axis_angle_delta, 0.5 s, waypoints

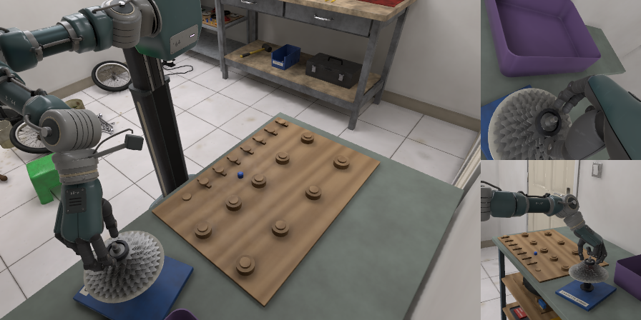R 422 -592 156, 3 5 -100, 61 -79 -2, 44, tips 15 17 124, 24 76 125, 6 76 125, -10 40 66, -21 39 60. Base. Camera 815 -719 653, -42 61 -67, 84 55 -4

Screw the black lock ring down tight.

position: 0.0 0.0 0.1; rotation: -0.03 -0.06 1.00 42.8; gripper: 4.5; thumb: 0.0 0.0 0.0; index: 0.0 0.0 0.0; middle: 0.0 0.0 0.0; ring: 0.0 0.0 -0.1; little: 0.1 0.0 -0.1
base: 0.0 0.0 0.0
